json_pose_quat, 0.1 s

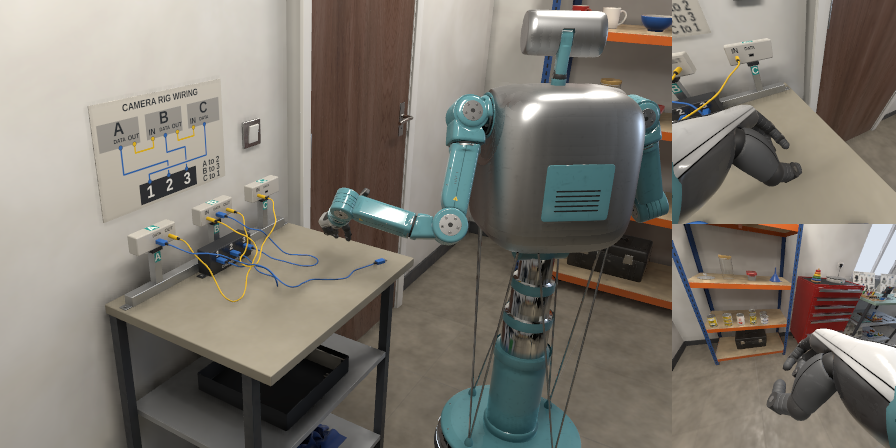R 430 -369 213, 55 15 -82, 26 -97 0, 10, tips 18 30 107, 17 65 108, 7 44 74. L 139 557 82, 36 -42 -83, -67 -74 8, 15, tips 15 -25 124, 15 -68 125, 6 -44 74. Base. Camera -1566 788 860, 91 -11 -39, -12 -99 2
{"right": {"position": [0.430, -0.369, 0.213], "rotation": [0.041, -0.946, -0.125, -0.296], "gripper": 0.010, "thumb": [0.018, 0.030, 0.107], "index": [0.017, 0.065, 0.108], "middle": [0.007, 0.044, 0.074]}, "left": {"position": [0.139, 0.557, 0.082], "rotation": [0.141, 0.897, -0.332, 0.255], "gripper": 0.015, "thumb": [0.015, -0.025, 0.124], "index": [0.015, -0.068, 0.125], "middle": [0.006, -0.044, 0.074]}, "base": [0.000, 0.000, 0.000]}

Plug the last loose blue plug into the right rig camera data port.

{"right": {"thumb": [0.017, 0.029, 0.106], "index": [0.017, 0.064, 0.108], "middle": [0.007, 0.044, 0.073]}, "left": {"position": [0.126, 0.537, 0.073], "rotation": [0.142, 0.866, -0.410, 0.248], "gripper": 0.016, "thumb": [0.016, -0.025, 0.124], "index": [0.015, -0.067, 0.125], "middle": [0.006, -0.044, 0.075]}}
